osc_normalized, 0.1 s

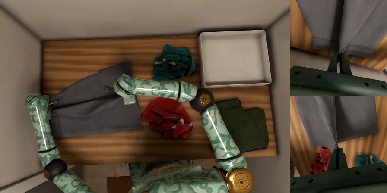R 528 49 975, 0 1 -100, 99 -11 0, 3. L 579 454 876, -3 14 -99, -99 12 5, 9. Base. Camera 357 24 2025, 13 -4 -99, -29 -96 0

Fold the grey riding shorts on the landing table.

[-0.022, -0.070, -0.001, -0.005, -0.001, -0.019, 0.92, 0.009, -0.078, -0.002, 0.001, 0.000, -0.018, 0.92, 0.025, 0.031, 0.019]
